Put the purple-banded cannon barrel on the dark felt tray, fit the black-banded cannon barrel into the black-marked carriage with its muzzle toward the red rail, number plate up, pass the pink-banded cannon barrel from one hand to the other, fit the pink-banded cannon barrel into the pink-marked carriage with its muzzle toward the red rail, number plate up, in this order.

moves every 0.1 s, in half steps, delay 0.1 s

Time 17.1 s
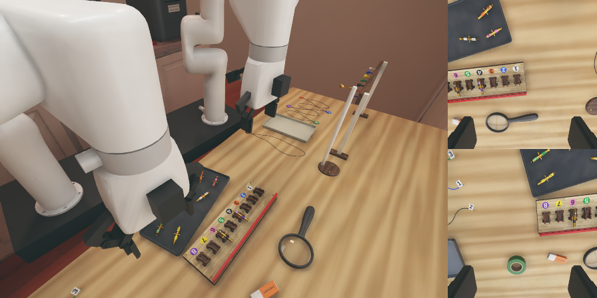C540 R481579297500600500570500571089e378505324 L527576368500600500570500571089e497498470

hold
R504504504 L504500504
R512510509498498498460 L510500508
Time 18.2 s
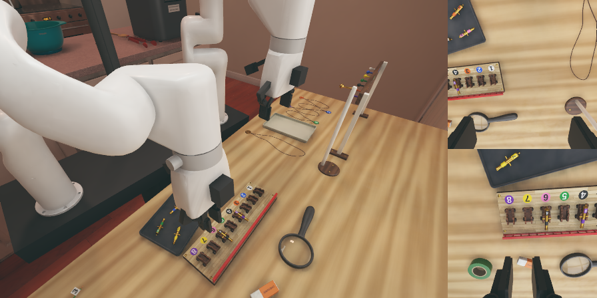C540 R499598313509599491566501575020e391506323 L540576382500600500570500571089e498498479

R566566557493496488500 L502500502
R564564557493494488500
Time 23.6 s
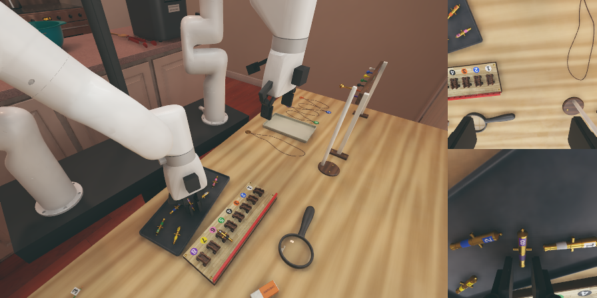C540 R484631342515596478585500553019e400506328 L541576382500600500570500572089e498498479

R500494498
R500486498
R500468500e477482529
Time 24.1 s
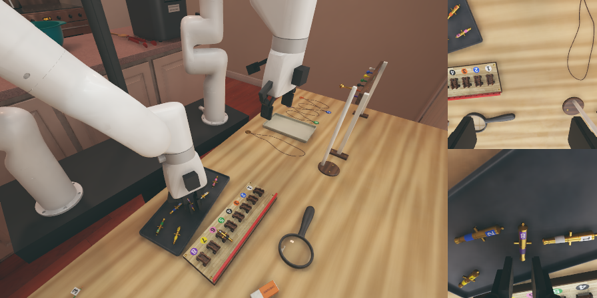C540 R484628342515596478585500553019e398505331 L541576382500600500570500572089e498498479

R527468473500488500500
R548478454500484500500
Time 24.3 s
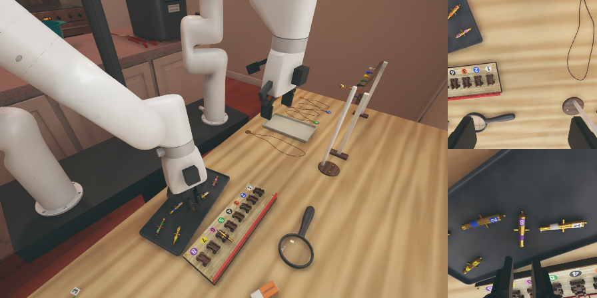C540 R485624342515596478583500555019e395503334 L541576382500600500570500572089e498498479

R560488445498480500500
R565498435498480500500
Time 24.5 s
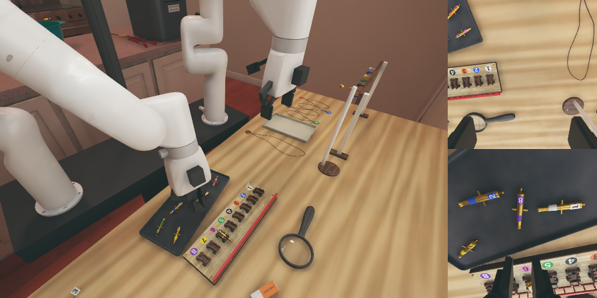C540 R489621338517596478580499560019e395504331 L540576382500600500570500572089e498498479

R565500439498478498500e528534447
R569498439498478498500e528536451
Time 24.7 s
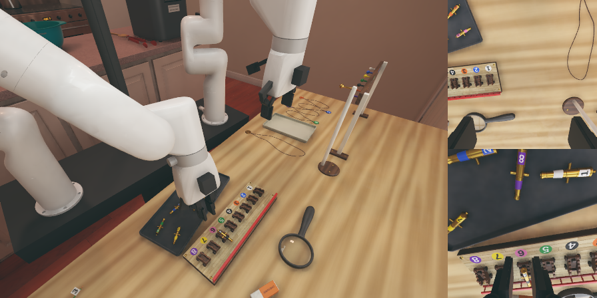C540 R495621331518596479576500565019e398508324 L540576382500600500570500572089e498498479

R563498441498478498500e526536455
R552502452498480498500e520532463
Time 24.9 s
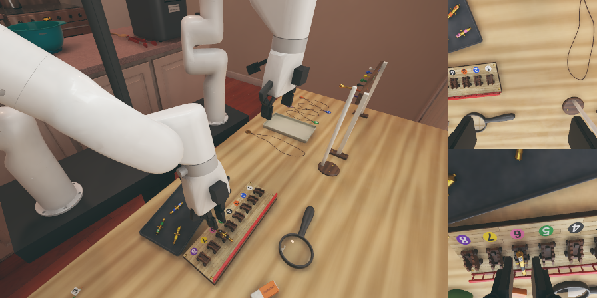C540 R502621325520596480570500571019e401511319 L540576382500600500570500572089e498498479

R534508465498484498500e515524473
R519516487500488498500e513518483
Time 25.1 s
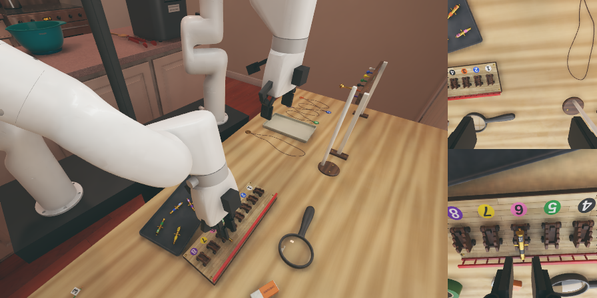C540 R507621319522596481565500576019e403515315 L541576382500600500570500572089e498498479

R506522492
R500526500500498500500
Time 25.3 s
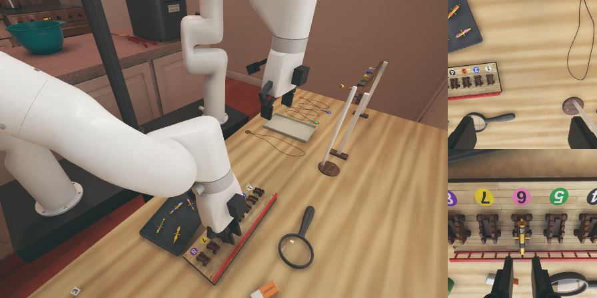C540 R510622317523596482562500579019e404517313 L541576382500600500570500572089e498498479

R502520502
R502512502
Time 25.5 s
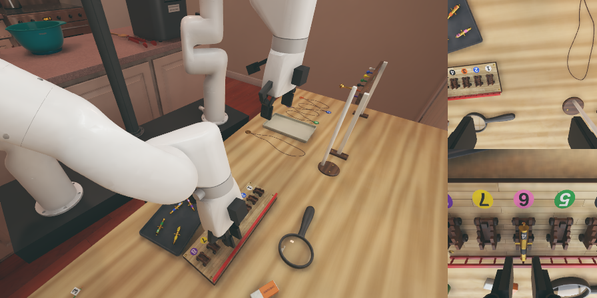C540 R510625317523596483561500579019e405518312 L541576382500600500570500572089e498498479

R500506500
R498504500
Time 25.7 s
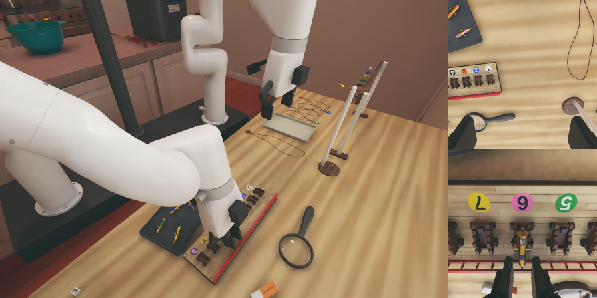C540 R510626317523596482561500579019e406519311 L541576382500600500570500572089e498498479

hold
hold
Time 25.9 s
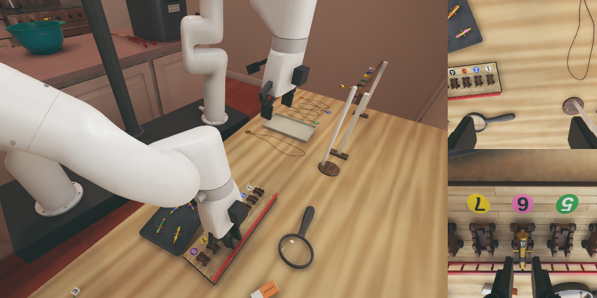C540 R510627317523596482561500579019e406519311 L541576382500600500570500572089e498498479

hold
R500500500500500500481
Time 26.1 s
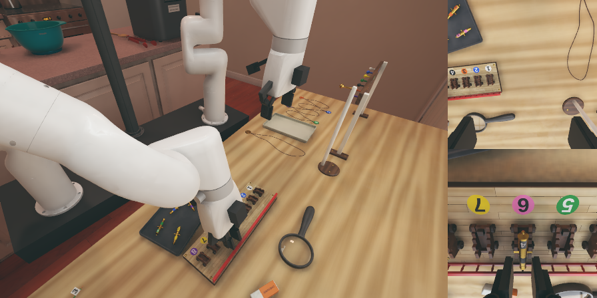C540 R510627317523596482561500579019e406519311 L541576382500600500570500572089e498498479

hold
hold
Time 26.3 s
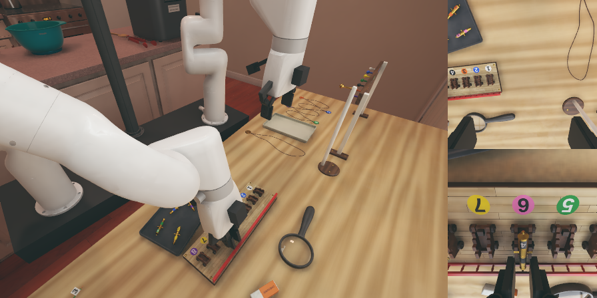C540 R510627317523596482561500579008e406519311 L541576382500600500570500572089e498498479

hold
R500496500
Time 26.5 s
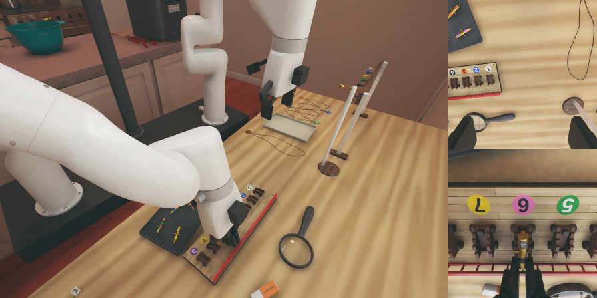C540 R510627317523596482561500579006e406519311 L541576382500600500570500572089e498498479

R500492500
R502484500
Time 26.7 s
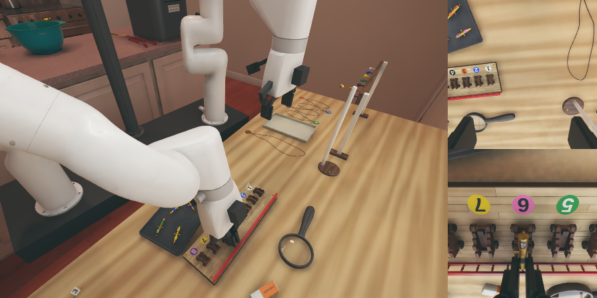C540 R510626317523596482561500579006e406519311 L541576382500600500570500572089e498498479

R502478502
R508478508
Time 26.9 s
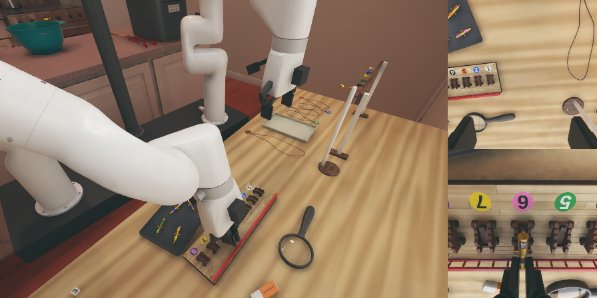C540 R510625317523596482561500579006e405518312 L541576382500600500570500572089e498498479

R517486521
R526498537
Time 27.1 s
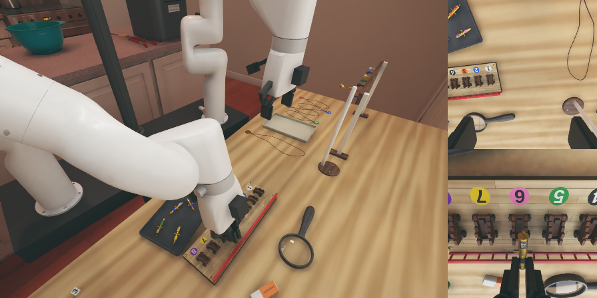C540 R511623318523596482561500579006e405518312 L540576382500600500570500572089e498498479

R536504548e538512512
R538508552e541514514
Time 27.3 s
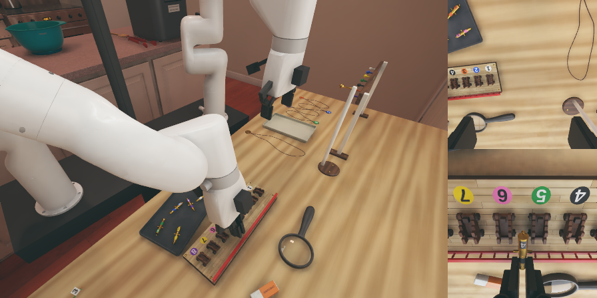C540 R514622322523596483561500579006e407518312 L540576382500600500570500572089e498498479

R536508546
R527506535
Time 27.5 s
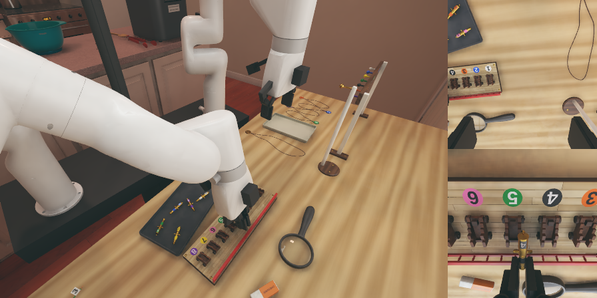C540 R518623328523596482561500579006e411520314 L541576382500600500570500572089e498498479

R517504523
R508500510
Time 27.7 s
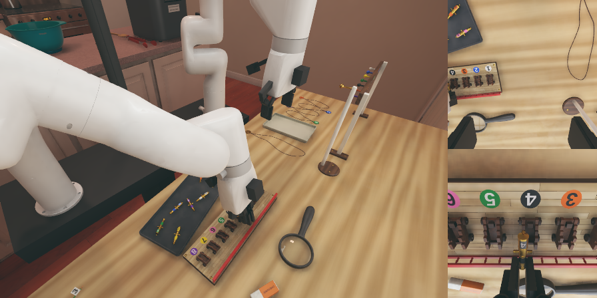C540 R520624331523596482561500579006e415522314 L541576382500600500570500572089e498498479

hold
hold
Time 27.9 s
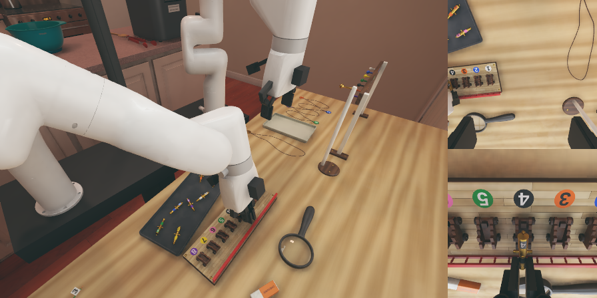C540 R521624332523596482561500579006e416522315 L541576382500600500570500572089e498498479

hold
R500500500498500500500
R500502500498498502500
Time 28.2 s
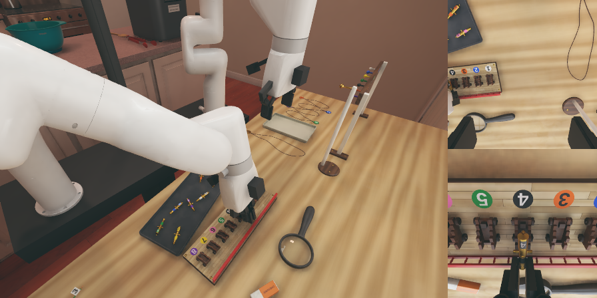C540 R521624332523596482561500579006e416522315 L541576382500600500570500572089e498498479

R502506502498498502500
R500510500e506510492
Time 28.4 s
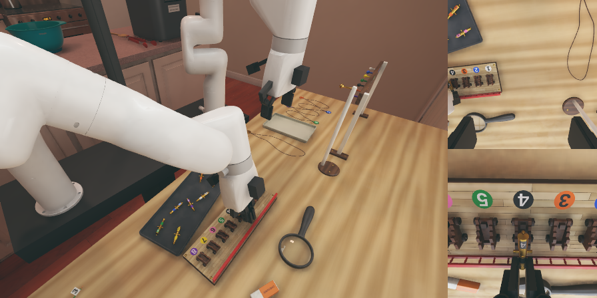C540 R521624332523596482560501580006e416522315 L541576382500600500570500572089e498498479

R500512500e505514486
R500510498e503514486
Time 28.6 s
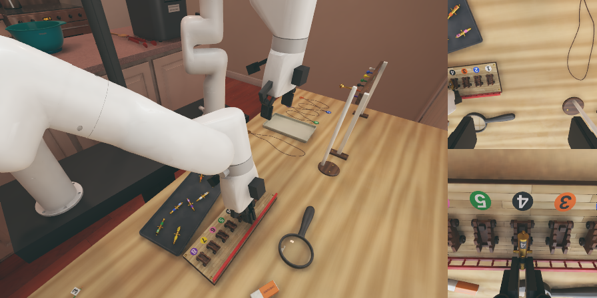C540 R521626332522596481560502580006e417523315 L541576382500600500570500572089e498498479

Re502510492
R500502500500500500514
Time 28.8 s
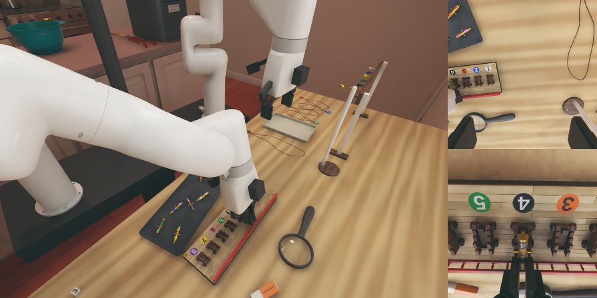C540 R521626332522596481560501580006e417524313 L541576382500600500570500572089e498498479

hold
hold
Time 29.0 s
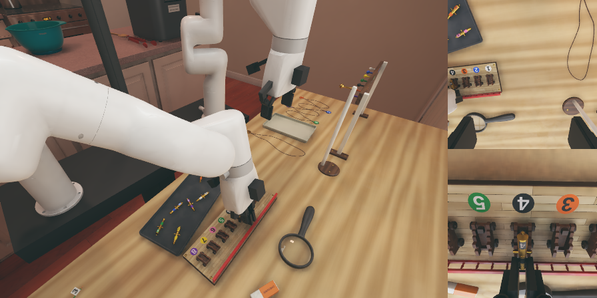C540 R521626332522596481560501580010e417525313 L541576382500600500570500572089e498498479

hold
hold
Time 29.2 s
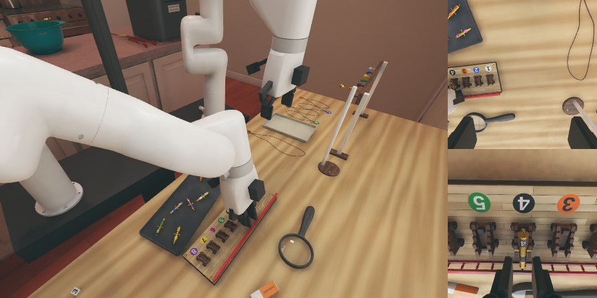C540 R521627332522596481560501580020e417525313 L541576382500600500570500572089e498498479

hold
R500494502 L494508500502494502500
R500488502 L484518497504486504500
R498476500 L466540495508466508500
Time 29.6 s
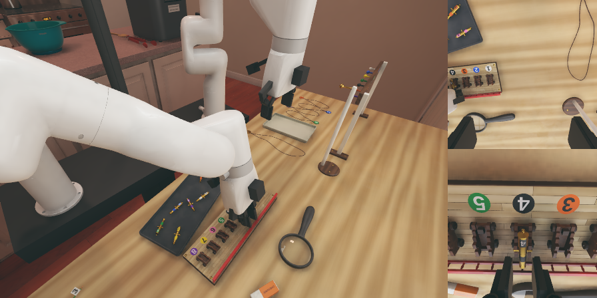C540 R521626332522596481560501580020e417525313 L540576382500600500569500572089e498498479

R492468498498498500500 L452556490509442514460
R476464497498494496500 L440568489511420522460
